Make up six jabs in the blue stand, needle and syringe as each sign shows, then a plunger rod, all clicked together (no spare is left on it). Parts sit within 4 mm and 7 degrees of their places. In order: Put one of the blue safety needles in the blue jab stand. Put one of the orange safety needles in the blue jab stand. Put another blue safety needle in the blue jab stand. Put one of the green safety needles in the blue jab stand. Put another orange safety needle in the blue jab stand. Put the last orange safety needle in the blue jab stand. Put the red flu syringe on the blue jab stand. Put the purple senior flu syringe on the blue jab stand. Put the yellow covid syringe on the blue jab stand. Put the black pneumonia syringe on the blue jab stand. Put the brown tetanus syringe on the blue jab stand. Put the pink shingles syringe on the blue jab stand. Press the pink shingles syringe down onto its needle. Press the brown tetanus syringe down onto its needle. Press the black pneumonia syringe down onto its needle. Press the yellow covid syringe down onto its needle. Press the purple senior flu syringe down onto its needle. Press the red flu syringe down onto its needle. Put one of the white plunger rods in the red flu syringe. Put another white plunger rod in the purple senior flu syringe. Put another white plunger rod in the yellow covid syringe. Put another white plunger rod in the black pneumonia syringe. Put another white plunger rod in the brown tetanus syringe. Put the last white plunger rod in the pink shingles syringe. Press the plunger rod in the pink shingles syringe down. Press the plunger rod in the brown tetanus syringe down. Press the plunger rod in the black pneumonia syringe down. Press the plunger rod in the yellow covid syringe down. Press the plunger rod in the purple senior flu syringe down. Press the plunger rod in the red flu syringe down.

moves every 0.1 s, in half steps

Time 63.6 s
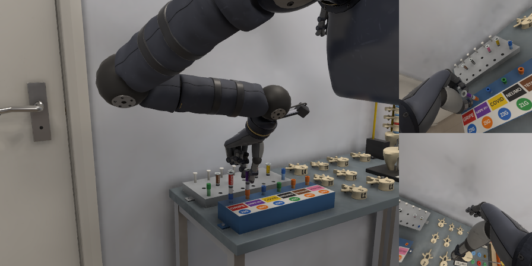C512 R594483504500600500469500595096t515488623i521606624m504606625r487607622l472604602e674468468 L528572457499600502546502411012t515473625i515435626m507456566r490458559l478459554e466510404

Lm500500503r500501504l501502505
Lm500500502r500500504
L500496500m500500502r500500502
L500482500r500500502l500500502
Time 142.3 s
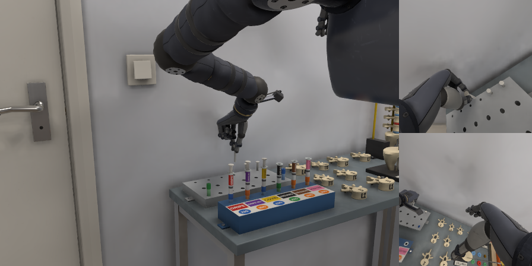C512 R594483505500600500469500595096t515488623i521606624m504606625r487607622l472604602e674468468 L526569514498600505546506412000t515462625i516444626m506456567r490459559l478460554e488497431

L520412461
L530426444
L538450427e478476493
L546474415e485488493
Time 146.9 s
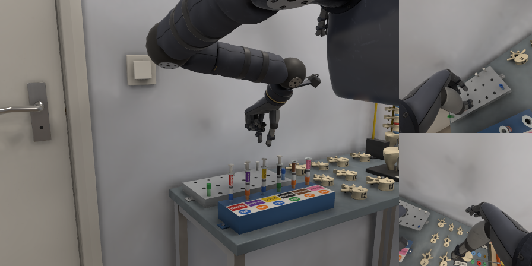C512 R594483505500600500470500595096t515488623i521606624m504606625r487607622l472604602e674468468 L544558491498600505546505412011t515472625i515434625m507457574r490460566l479461560e485494430

L475532593e528504515
L476540591502500501500e536506518
L476544588
L478552581
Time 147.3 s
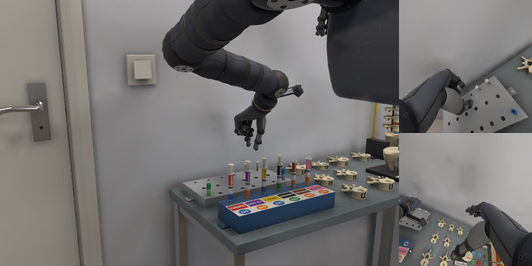C512 R594483505500600500470500595096t515488623i521606624m504606625r487607622l472604602e674468468 L538567511498600505546505412011t515472625i515434625m507457574r490460566l479461560e492496433

L480558570
L487556548502500501500
L493546526
L498532511
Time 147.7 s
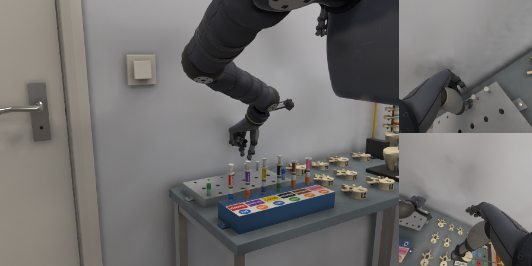C512 R594483505500600500470500595096t515488623i521606624m504606625r487607622l472604602e674468468 L536578520497600505546506412011t515472625i515434625m507457574r490460566l479461560e502502435

L498520503
L500510500
hold
hold
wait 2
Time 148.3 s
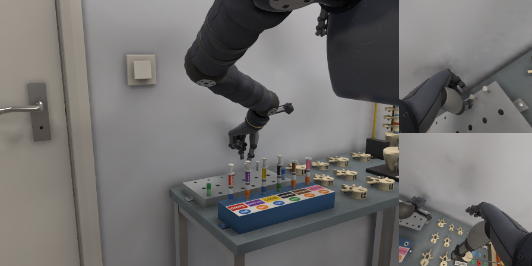C512 R594483505500600500469500595096t515488623i521606624m504606625r487607622l472604602e674468468 L536579521497600505546506411011t515472625i515434625m507457574r490460566l479461560e503504435

L501512498
L504524498
L504530498e514508500
L501526498t500495500i500505500
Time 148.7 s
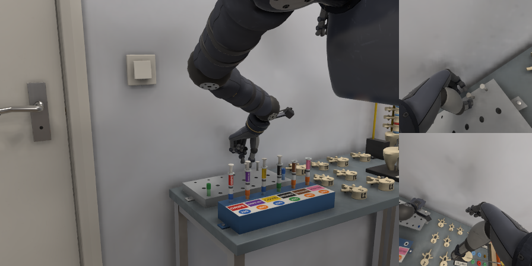C512 R594483504500600500470500595096t515488623i521606624m504606625r487607622l472604602e674468468 L536584520497600505546506412011t515472625i515434625m507457574r490460566l479461560e506505434

L500516500
L501508498t500495500i501506500
Lt500495500i501506500m500500501
Lt500495500i501506500
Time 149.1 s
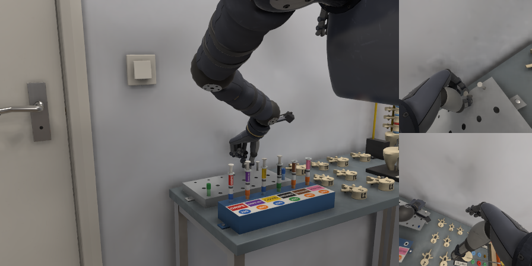C512 R594483505500600500470500595096t515488623i521606624m504606625r487607622l472604602e674468468 L536586520497600505546506412004t515467625i516440626m507457574r490460566l479461560e507506434

Lt500495500i500506500
Lt500495500i501506500
Lt500498499i500503499
Lt500494498i501507497m500500498r500499498l500500498
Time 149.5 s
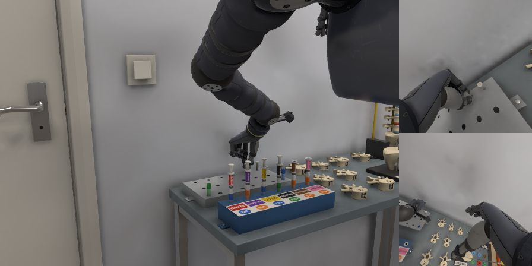C512 R594483504500600500469500595096t515488623i521606624m504606625r487607622l472604602e674468468 L536586520497600505546506412000t515464625i516443627m507457574r490460566l479461560e507506434

Lt501494497i501507496m500500497r500500497
Li501504497m500500497l501500497
Lm500500497r500500497
Li501505498m500500497r500500497l501500498
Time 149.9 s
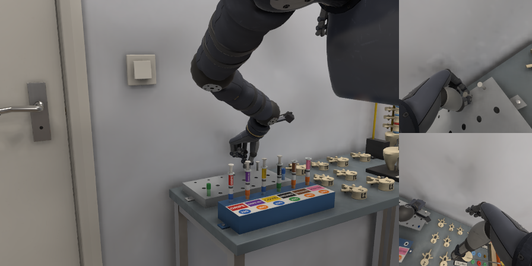C512 R594483505500600500469500595096t515488623i521606624m504606625r487607622l472604602e674468468 L536586520497600505546506412000t515463624i516445625m507457572r490460563l479461557e507506434

hold
Lt501496499m500500497r500499498l500499498
L498498499
L498486499
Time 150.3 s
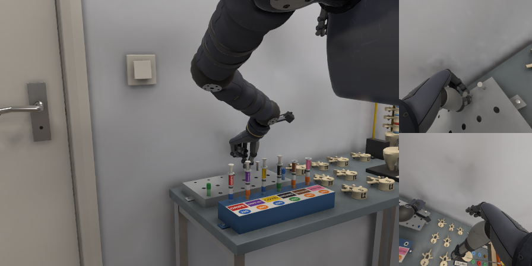C512 R594483505500600500469500595096t515488623i521606624m504606625r487607622l472604602e674468468 L536586520497600505546506412000t515462624i516445625m507457568r490460560l479460555e507506434

L500468500
L503442499m500499499r499499499l500499499
L502422497
L505408489e461450506
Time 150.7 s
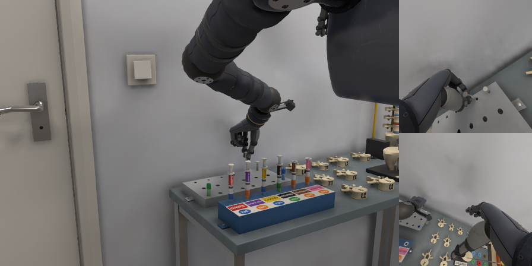C512 R594483505500600500469500595096t515488623i521606624m504606625r487607622l472604602e674468468 L536575520497600506546506412000t515463624i516445625m507456567r490458559l479459554e501501435

L511404479e462446505
L522412462e466452502
L530428444
L541452427
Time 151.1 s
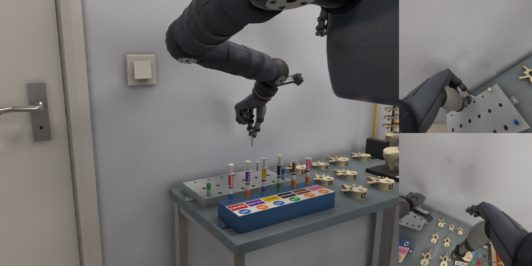C512 R594483504500600500470500595096t515488623i521606624m504606625r487607622l472604602e674468468 L541556512497600506546507412000t515463624i516445625m507456567r490458559l478459553e493491435

L547472416
L549488410e493500496
L550500409e501506498
L549504410e509512501
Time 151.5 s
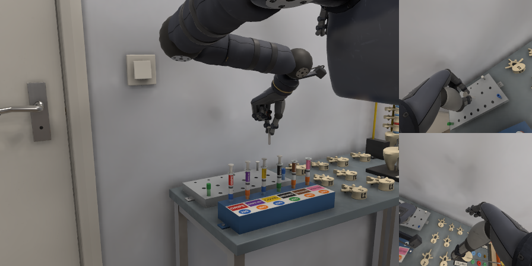C512 R594483504500600500469500595096t515488623i521606624m504606625r487607622l472604602e674468468 L549552496497600506546507412000t515463624i516445625m507456567r490458559l478459553e491491434

L548508415e515518502
L541508431e517516503
L530506448e517514503
L517504468e509510501
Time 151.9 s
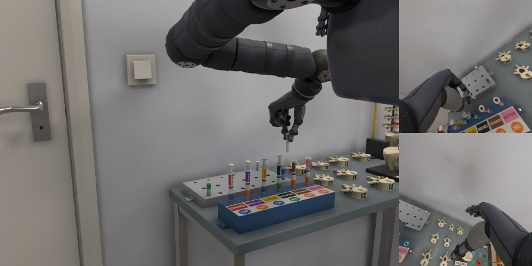C512 R594483504500600500470500595096t515488623i521606624m504606625r487607622l472604602e674468468 L559553478497600506546506412000t515463624i516445625m507456567r490458559l478459553e494494435

L509504482e506504501
L505502492
hold
hold
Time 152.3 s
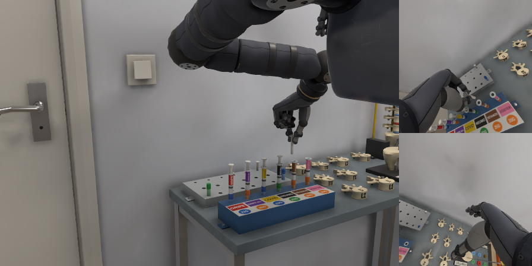C512 R594483504500600500469500595096t515488623i521606624m504606625r487607622l472604602e674468468 L561554476497600505546506411000t515463624i516445625m507456567r490458559l478459553e495495435

hold
hold
L507510493493500503500
L513520487490500505500
L509524489
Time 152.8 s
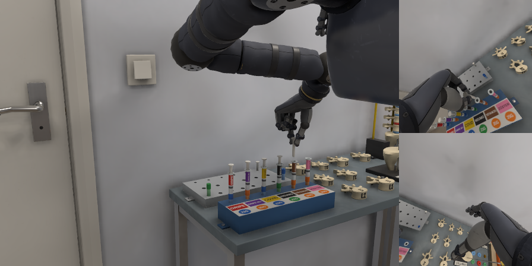C512 R594483504500600500469500595096t515488623i521606624m504606625r487607622l472604602e674468468 L562555475496600502546504411000t515463624i516445625m507456567r490458559l478459553e497496435

L503522495
L501514498
hold
hold
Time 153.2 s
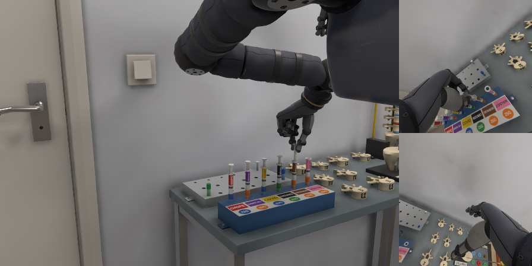C512 R594483504500600500469500595096t515488623i521606624m504606625r487607622l472604602e674468468 L562559474495600501546503411000t515463624i516445625m507456567r490458559l478459553e498498435

L500500500
L500502500
L498512499
L498522499t501497500i501504499
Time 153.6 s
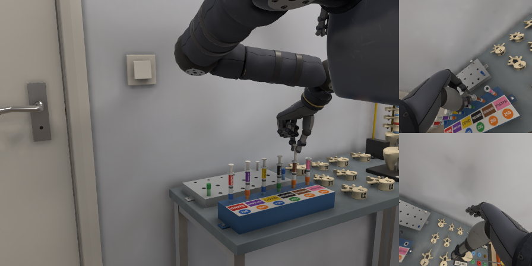C512 R594483505500600500469500595096t515488623i521606624m504606625r487607622l472604602e674468468 L563560473495600501546503411000t515463624i516445625m507456567r490458559l478459553e498498435

L500528500t500499500i500501500
L500526500t500501500i500499500
L500516500t500502500i500498500
Lt500503500i500497500
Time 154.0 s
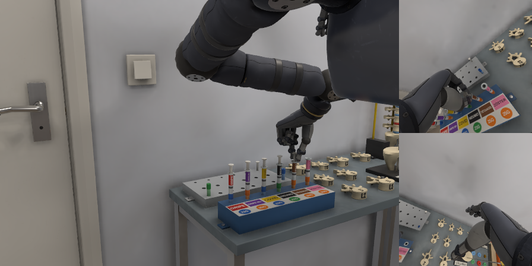C512 R594483505500600500470500595096t515488623i521606624m504606625r487607622l472604602e674468468 L562565474495600501546503411000t515464624i516443626m507456567r490458559l478459553e499501434

Lt500504500i499496500
Lt500506500i499492500m500501503r500500502l500500502
Lm500502504r500499503l500500503
Lt500504500i499495500m500501504r500499504l501502505
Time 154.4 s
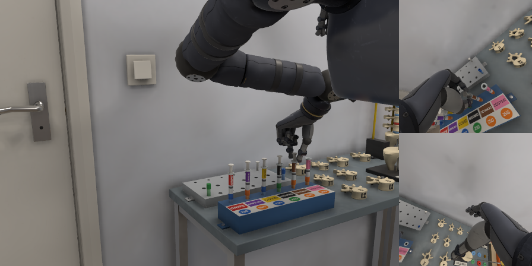C512 R594483504500600500469500595096t515488623i521606624m504606625r487607622l472604602e674468468 L562565474495600501546503411007t515469624i516438626m507456568r490458560l478459554e499501434

Lm500501503r500500502l501502503
L500498500m500500502r500500502l501501503
L499486502m500500502
L497474505m500499502r500501501l500500501e496478507
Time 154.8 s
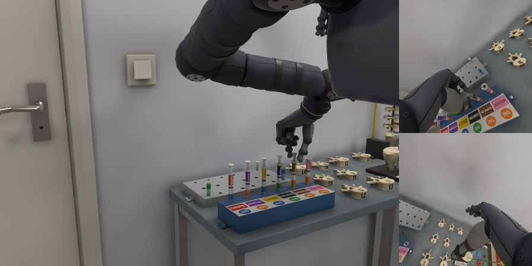C512 R594483505500600500469500595096t515488623i521606624m504606625r487607622l472604602e674468468 L562565474495600501546503411010t515471624i515435626m507457572r490458564l479461559e499501434

L494462513r500501501e495472508
L493460522m499499502
L485472547r500501501
L478488573
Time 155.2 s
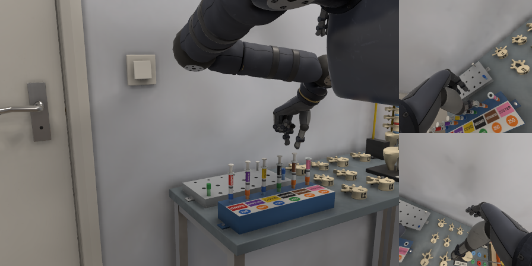C512 R594483504500600500470500595096t515488623i521606624m504606625r487607622l472604602e674468468 L561557480495600501546503411011t515472624i515434626m506456574r490459565l479461559e497495436

L473504589503500499500r500501501e501490503
L470514594504500498500e508494505
L470524594504500498500e511498505
L472532591504502498500
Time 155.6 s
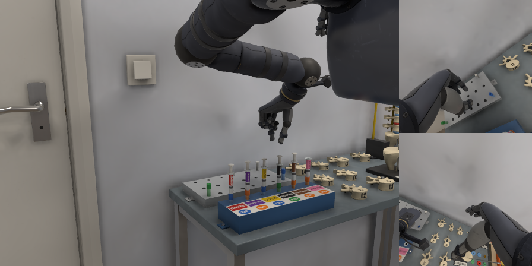C512 R594483505500600500470500595096t515488623i521606624m504606625r487607622l472604602e674468468 L554559500496600502546504411011t515472624i515434626m506456574r490460566l479461559e499494437

L473540589506502499500
L473546585506500499500
L476552580504500498500
L479556572e556540497
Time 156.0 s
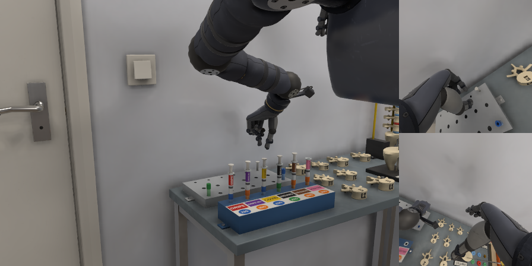C512 R594483505500600500470500595096t515488623i521606624m504606625r487607622l472604602e674468468 L548569518497600504546505411011t515472624i515434626m506456574r490460566l479461559e507499438

L485554550e551546490
L491548525e541540490
L496534510
L501520503
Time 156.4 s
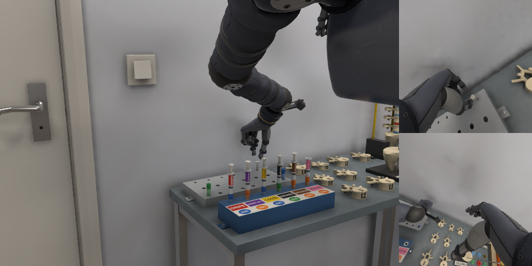C512 R594483505500600500470500595096t515488623i521606624m504606625r487607622l472604602e674468468 L546578526497600504546505411011t515472624i515434626m506456574r490460566l479461559e516506436

L503510499
hold
hold
hold
hold
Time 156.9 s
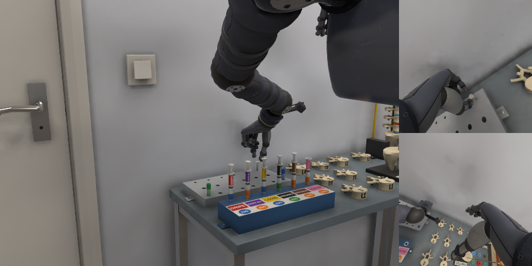C512 R594483505500600500469500595096t515488623i521606624m504606625r487607622l472604602e674468468 L546580526497600505546506411011t515472624i515434626m506456574r490460566l479461559e517507436

L499512497
L499524497
L501530498
L501528498t500496500i500505500
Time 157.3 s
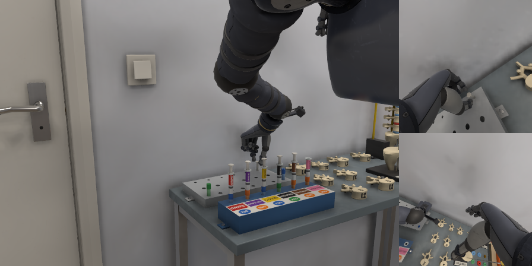C512 R594483504500600500469500595096t515488623i521606624m504606625r487607622l472604602e674468468 L546584525497600505546506411011t515472624i515434626m506456574r490460566l479461559e519509435

L501518498i500506500
L500506500t500496500i501506500
Lt500496500i501507500
Lt500496500i501506500
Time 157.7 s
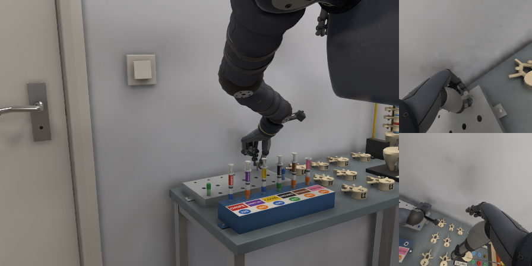C512 R594483504500600500469500595096t515488623i521606624m504606625r487607622l472604602e674468468 L546586525497600505546506411003t515467624i516441626m506456575r490460566l479461559e521510435

Lt500496500i501506500
L500500500t500496500i501506499
Lt500499500i500503499
Lt501495498i501507497m500500498r500500499l500500499
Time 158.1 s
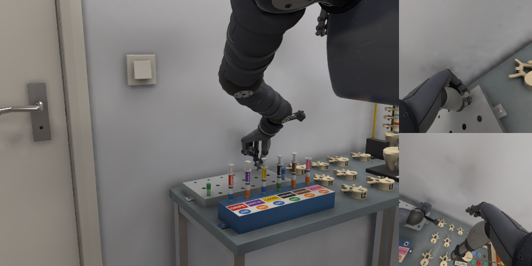C512 R594483505500600500469500595096t515488623i521606624m504606625r487607622l472604602e674468468 L546586525497600505546506411000t515465625i516445626m506456575r490460566l479461559e521510435

Lt501494498m500500497r500500497l501500497
Lt500493498i501508498
Lm501500497r500500497
Lm501500497r500500497l500500498
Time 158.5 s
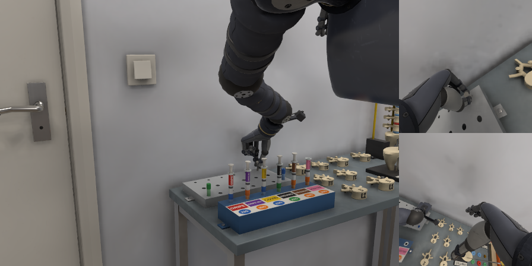C512 R594483505500600500469500595096t515488623i521606624m504606625r487607622l472604602e674468468 L546586525497600505546506411000t515464624i516445626m506456571r490460563l479461556e521510435

Lm500500497
Lm500500497r500499498l500499498
L500498500
L501486498
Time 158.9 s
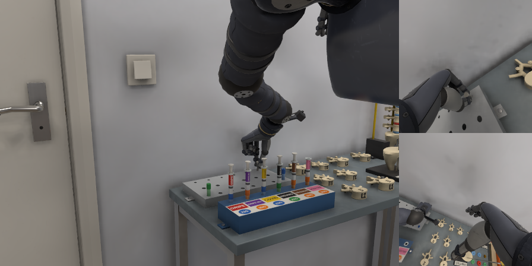C512 R594483505500600500469500595096t515488623i521606624m504606625r487607622l472604602e674468468 L546586525497600505546506411000t515464624i516446626m506456568r490459560l479460554e521510435

L501468498t501494498m500500499r500499499
L498442499
L499420497
L505408489e451458510
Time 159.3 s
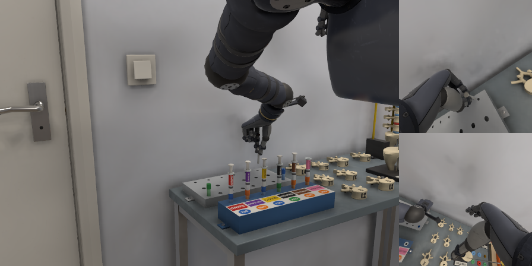C512 R594483505500600500469500595096t515488623i521606624m504606625r487607622l472604602e674468468 L547572525497600505546506411000t515465624i516446626m506456567r490459560l479460554e514506436

L512404477e454456509
L522412462e457464504
L532426445e464474501
L543450428e473486497
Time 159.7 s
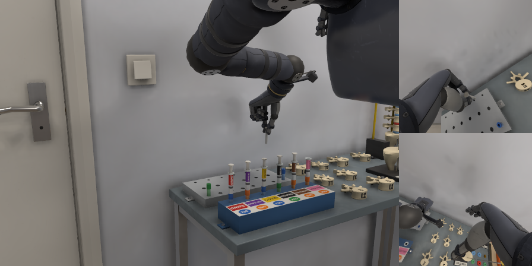C512 R594483505500600500470500595096t515488623i521606624m504606625r487607622l472604602e674468468 L552554515497600506546506411000t515465624i516446626m506456567r490459560l479460554e505498437

L547472416e484500495
L551490411e494510494
L552500412e503514495
L552506412e511518497
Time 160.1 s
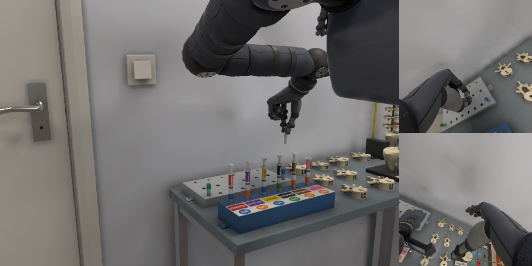C512 R594483504500600500469500595096t515488623i521606624m504606625r487607622l472604602e674468468 L563552496497600506546506411000t515465624i516446626m506456567r490459560l479460554e502499436

L550506416e515520498
L541506431e515518498
L530506448e515514498
L520506468e510510499
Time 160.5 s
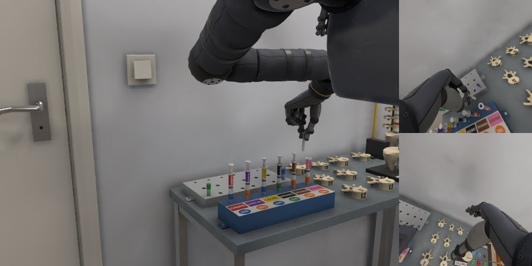C512 R594483504500600500469500595096t515488623i521606624m504606625r487607622l472604602e674468468 L571553483497600505546506411000t515465624i516446626m506456567r490459560l479460554e505503436

L511502483e507504500
L504502493
hold
hold
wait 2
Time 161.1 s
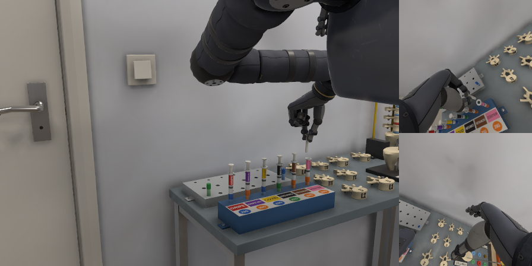C512 R594483504500600500469500595096t515488623i521606624m504606625r487607622l472604602e674468468 L572554481497600505546506411000t515465624i516446626m506456567r490459560l479460554e506503436

L503510492498500496500
L506520487494500494500
L505522489
L502520497
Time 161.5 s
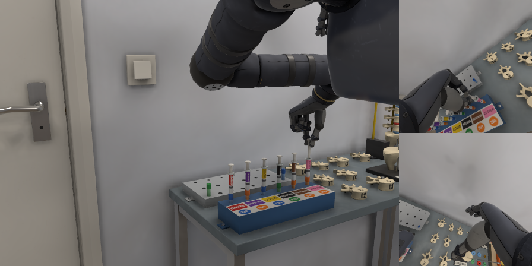C512 R594483504500600500469500595096t515488623i521606624m504606625r487607622l472604602e674468468 L573557479500600502546502411000t515465624i516446626m506456567r490459560l479460554e506506434

hold
L500504500
hold
hold
L500512500
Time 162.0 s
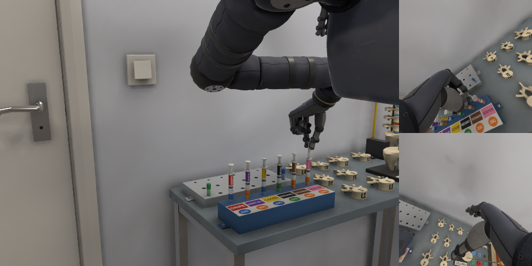C512 R594483504500600500470500595096t515488623i521606624m504606625r487607622l472604602e674468468 L573559479500600502546502411000t515465624i516446626m506456567r490459560l479460554e506507434

L500524500t501495499i501505498
L500528500t500498500i500502500
L500526500t500501500i500499500
Lt500502500i500498500
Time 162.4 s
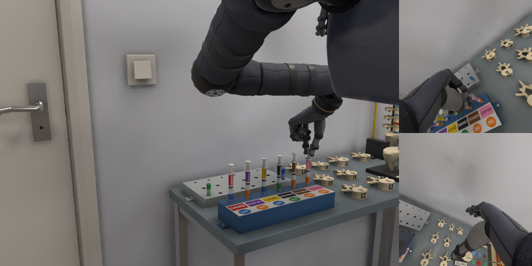C512 R594483505500600500470500595096t515488623i521606624m504606625r487607622l472604602e674468468 L573564480500600502546502411000t515466625i516445626m506456567r490459560l479460554e507509433

L498506499t500503500i500497500
Lt500504500i499496500
Lt500507500i498489500m500500502r500500502l500500502
Lt500504500m500499504r500501505l500501504
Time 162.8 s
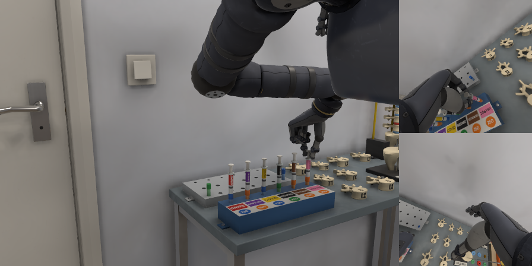C512 R594483504500600500469500595096t515488623i521606624m504606625r487607622l472604602e674468468 L573565480500600502546502411006t515470624i516441626m506456567r490459560l479460554e507510433

Li499493499
Lm500500502r500501503
Lm500500502r500500502l500500502
hold
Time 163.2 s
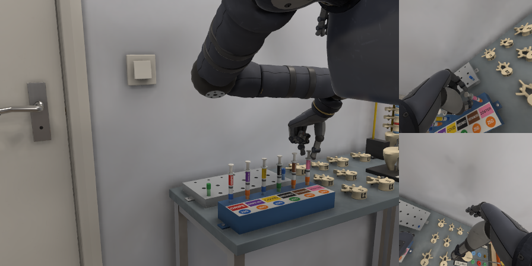C512 R594483504500600500469500595096t515488623i521606624m504606625r487607622l472604602e674468468 L573565480500600502546502411012t515472624i515434625m507456571r490460565l478461558e507510433

L500494500m500500502
L500488500i500501500
L501478498505500503500i500501500e502486508
L502468497515500510500m500501501e504480512
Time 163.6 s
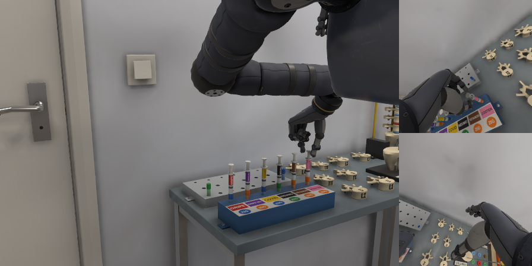C512 R594483505500600500469500595096t515488623i521606624m504606625r487607622l472604602e674468468 L573563480500600503546503411012t515472625i515434625m507456573r490460566l478461559e507508433

L503466492523500512500
L502474489525500513500m500501501
L501486491517500511500
L500494496508500505500
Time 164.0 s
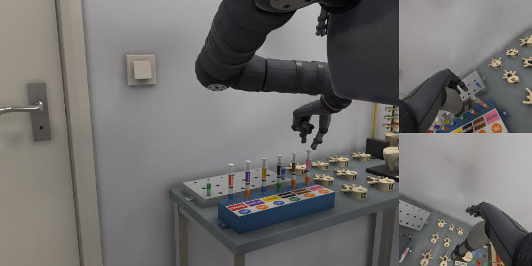C512 R594483504500600500470500595096t515488623i521606624m504606625r487607622l472604602e674468468 L573557478490598519545522413011t515472625i515435625m507457574r490460566l478461559e509506435

L500498500
hold
hold
Lt505498500i500496501m499500501
Lt527487497i499478500m499500514r500501507l501500501
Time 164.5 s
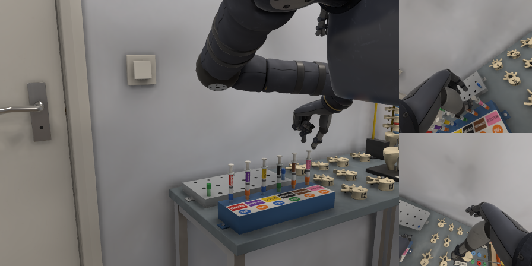C512 R594483504500600500469500595096t515488623i521606624m504606625r487607622l472604602e674468468 L573556478490597520545523413011t516472625i515434625m507457574r490460566l478461559e509506435

Lt546467485i501449492m497471546r498493532l500500516
Lt546450469i508434477m497419545r493453553l493478541
Lt522442457i511446473m497398516r491408534l483436537
Lt498452461i509474482m501421487r491408504l479420510
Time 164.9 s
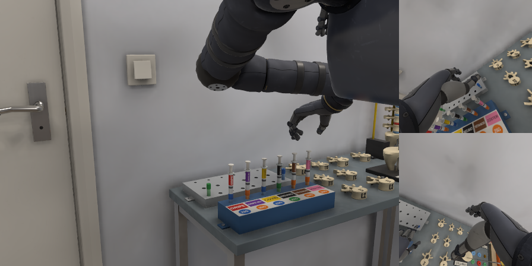C512 R594483505500600500469500595096t515488623i521606624m504606625r487607622l472604602e674468468 L573557478490597520545523413033t569425597i521368608m503387626r483418620l473440600e509506435

Lt487471476i505491492r499443483l486439487
Lt492490492i501502502m501492494l496474485
Lt497505505i495521517m500521513r503504503l500495496
Lt495521513i491553527m499570514r503544516l503521513
